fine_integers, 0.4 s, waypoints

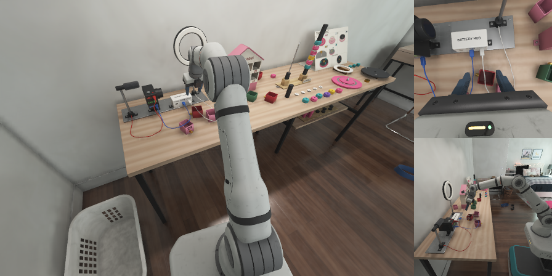R 791 -15 152, 37 6 -93, 17 -99 0, 60. Camera 1 128 608, 67 -19 -72, -27 -96 0
79065,-1513,15197,-30462,-2639,-5881,5953

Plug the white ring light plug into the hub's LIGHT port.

78023,-1631,16170,-30458,-2628,-5748,5953
